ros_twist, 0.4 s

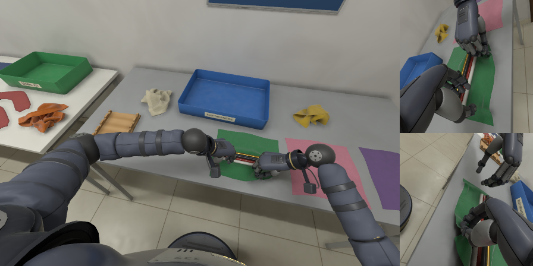R 424 -182 39, 0 3 -100, 16 99 3, 0, tips 16 48 121, 21 57 125, 4 54 124, -12 52 122, -28 54 109. L 430 -26 81, 2 -3 -100, -55 83 -3, 31, tips 15 -24 124, 21 -70 125, 4 -70 125, -13 -71 122, -28 -72 109. Base. Head 10 52. Camera 124 13 648, 60 11 -79, 17 -98 0

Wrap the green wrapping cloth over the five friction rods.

right_twist: {linear: {x: 0.016, y: -0.001, z: 0.020}, angular: {x: 0.00, y: 0.00, z: 0.00}}
right_gripper: {position: 0.000}
right_thumb: {thumb_x: 0.000, thumb_y: 0.000, thumb_z: 0.000}
right_index: {index_x: 0.000, index_y: 0.000, index_z: 0.000}
right_middle: {middle_x: 0.000, middle_y: 0.000, middle_z: 0.000}
right_ring: {ring_x: 0.000, ring_y: 0.000, ring_z: 0.000}
right_little: {little_x: 0.000, little_y: 0.000, little_z: 0.000}
left_twist: {linear: {x: 0.013, y: 0.035, z: 0.029}, angular: {x: 0.01, y: 0.01, z: 0.52}}
left_gripper: {position: 0.043}
left_thumb: {thumb_x: 0.000, thumb_y: 0.011, thumb_z: 0.000}
left_index: {index_x: 0.000, index_y: -0.010, index_z: 0.000}
left_middle: {middle_x: 0.000, middle_y: -0.010, middle_z: 0.000}
left_ring: {ring_x: 0.000, ring_y: -0.010, ring_z: 0.000}
left_little: {little_x: 0.000, little_y: -0.013, little_z: 0.000}
cmd_vel: {linear: {x: 0.000, y: 0.000}, angular: {z: 0.000}}
head: {pan: 0.00, tilt: 0.00}
